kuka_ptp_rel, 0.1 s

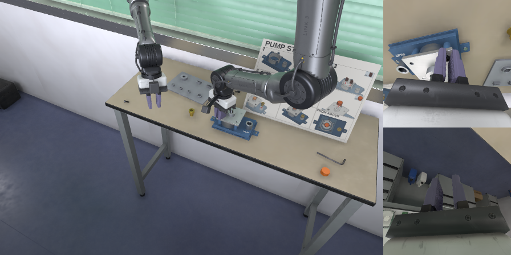R joints -18 31 -50 109 0 -58 0, 164 -127 150, 20 18 -96, -84 54 -8, 20. L joints 2 18 -103 86 -3 -68 -86, -20 43 69, 1 0 -100, -16 -99 0, 9. Torso joints 762. Base. Camera 624 460 798, -51 -45 -73, -66 75 0

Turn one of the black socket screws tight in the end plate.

L: PTP_REL {A1 0.01, A2 0.10, A3 0.01, A4 0.07, A5 -0.11, A6 0.01, A7 0.07}
L: GRIP(23.6)
